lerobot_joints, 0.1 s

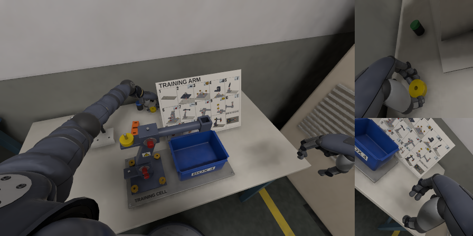R joints 88 85 -89 126 93 -53 -5, 431 -280 242, 0 0 -100, 71 71 0, 41, tips 15 18 124, 23 75 125, 6 75 126, -10 40 66, -21 39 60. L joints 52 34 -41 38 82 -53 -52, 678 376 16, 0 0 -100, -83 56 0, 31, tips 15 -22 124, 25 -68 125, 6 -68 125, -10 -42 57, -22 -41 52. Torso joints 700. Base. Head 19 48. Camera 124 26 649, 63 22 -75, 33 -94 0
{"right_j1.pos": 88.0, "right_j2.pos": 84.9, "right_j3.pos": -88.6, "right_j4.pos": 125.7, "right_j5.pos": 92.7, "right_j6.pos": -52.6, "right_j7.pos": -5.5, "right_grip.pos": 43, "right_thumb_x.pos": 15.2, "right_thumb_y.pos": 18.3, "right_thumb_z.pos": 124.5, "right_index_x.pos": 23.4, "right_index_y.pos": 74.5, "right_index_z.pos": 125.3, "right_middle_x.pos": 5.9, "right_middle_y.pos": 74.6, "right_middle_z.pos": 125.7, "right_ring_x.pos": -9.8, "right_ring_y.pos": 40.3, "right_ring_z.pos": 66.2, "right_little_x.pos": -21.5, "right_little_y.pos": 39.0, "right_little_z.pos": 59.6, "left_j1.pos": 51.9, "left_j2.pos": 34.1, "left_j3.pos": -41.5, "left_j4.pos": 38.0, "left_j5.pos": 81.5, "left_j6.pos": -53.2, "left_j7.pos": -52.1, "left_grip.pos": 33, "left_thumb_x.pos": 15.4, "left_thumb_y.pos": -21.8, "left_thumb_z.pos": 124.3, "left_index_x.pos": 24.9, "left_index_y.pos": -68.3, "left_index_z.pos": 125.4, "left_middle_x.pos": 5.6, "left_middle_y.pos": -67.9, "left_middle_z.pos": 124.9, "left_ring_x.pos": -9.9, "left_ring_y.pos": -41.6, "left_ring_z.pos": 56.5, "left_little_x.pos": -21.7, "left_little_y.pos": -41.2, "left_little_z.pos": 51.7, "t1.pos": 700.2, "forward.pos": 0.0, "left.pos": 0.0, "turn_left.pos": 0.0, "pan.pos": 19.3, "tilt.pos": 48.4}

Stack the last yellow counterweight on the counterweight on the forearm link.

{"right_j1.pos": 88.0, "right_j2.pos": 84.9, "right_j3.pos": -88.6, "right_j4.pos": 125.7, "right_j5.pos": 92.7, "right_j6.pos": -52.6, "right_j7.pos": -5.5, "right_grip.pos": 43, "right_thumb_x.pos": 15.9, "right_thumb_y.pos": 18.2, "right_thumb_z.pos": 124.4, "right_index_x.pos": 23.4, "right_index_y.pos": 74.5, "right_index_z.pos": 125.3, "right_middle_x.pos": 6.2, "right_middle_y.pos": 75.0, "right_middle_z.pos": 125.8, "right_ring_x.pos": -9.9, "right_ring_y.pos": 40.2, "right_ring_z.pos": 66.8, "right_little_x.pos": -21.3, "right_little_y.pos": 39.1, "right_little_z.pos": 59.7, "left_j1.pos": 52.0, "left_j2.pos": 34.0, "left_j3.pos": -41.5, "left_j4.pos": 37.8, "left_j5.pos": 81.5, "left_j6.pos": -53.2, "left_j7.pos": -52.2, "left_grip.pos": 17, "left_thumb_x.pos": 18.4, "left_thumb_y.pos": -47.8, "left_thumb_z.pos": 116.3, "left_index_x.pos": 21.9, "left_index_y.pos": -53.3, "left_index_z.pos": 121.4, "left_middle_x.pos": 5.6, "left_middle_y.pos": -56.9, "left_middle_z.pos": 120.9, "left_ring_x.pos": -9.9, "left_ring_y.pos": -43.6, "left_ring_z.pos": 55.5, "left_little_x.pos": -21.4, "left_little_y.pos": -41.4, "left_little_z.pos": 51.5, "t1.pos": 700.2, "forward.pos": 0.0, "left.pos": 0.0, "turn_left.pos": 0.0, "pan.pos": 19.3, "tilt.pos": 48.4}
